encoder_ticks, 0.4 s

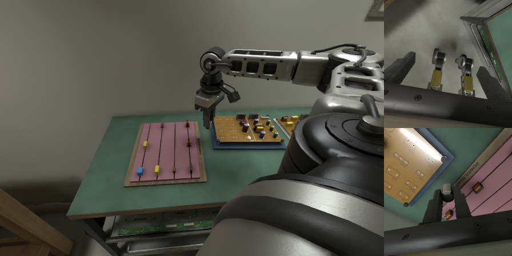R joints 85 91 -89 107 -91 86 11, 349 -461 917, 0 0 -100, -9 100 0, 20. L joints 105 37 -91 111 -76 93 -106, 388 113 1022, 0 0 -100, 0 -100 0, 110. Torso joints 391. Base. Head -50 40. Camera 95 -65 1275, 49 -59 -64, -77 -64 0
3018,3079,1037,3261,1010,3030,2171,20,3243,2467,1013,3309,1185,3108,847,110,391,0,0,2048,1478,2499

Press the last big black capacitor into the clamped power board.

3044,3278,1000,3293,1018,3020,1729,0,3242,2467,1012,3311,1183,3107,848,110,393,0,0,2048,1478,2499
